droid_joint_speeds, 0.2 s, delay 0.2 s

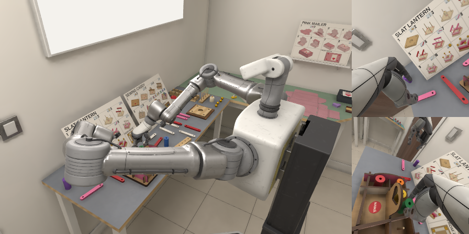R joints 88 35 -100 101 64 -30 37, 631 72 906, -1 -1 -100, 45 89 -1, 12, tips 15 30 134, 16 68 135, 7 48 68, -11 39 68. L joints 90 78 -100 99 -113 45 -118, 653 349 972, 1 0 -100, -99 -12 -1, 24, tips 14 -23 134, 17 -78 135, 7 -47 80, -11 -43 72. Torso joints 728. Base. Camera -120 757 1720, 52 -68 -52, -79 -61 2

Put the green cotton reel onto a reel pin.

[-0.13, -0.05, 0.00, -0.07, -0.14, 0.02, 0.03, 1.00, 0.000, 0.000, 0.000, 0.000, 0.000, 0.000, 0.000, 0.000, 0.000, 0.000, 0.000, 0.000, 0.00, 0.00, 0.00, 0.00, 0.00, 0.00, 0.00, 0.77, 0.000, 0.000, 0.000, 0.000, 0.000, 0.000, 0.000, 0.000, 0.000, 0.000, 0.000, 0.000, 0.000, 0.000, 0.000, 0.00]
